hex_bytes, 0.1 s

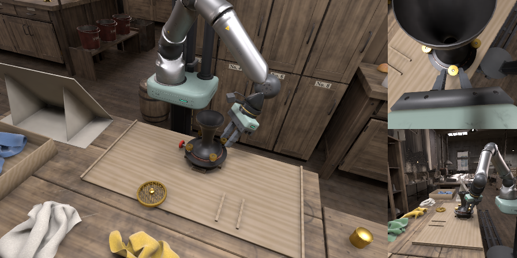R 146 518 597, -44 89 -13, -28 0 96, 30. Camera 610, 4 62 78, 100 -6 0

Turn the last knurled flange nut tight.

82A8238117FF8027F3BB1
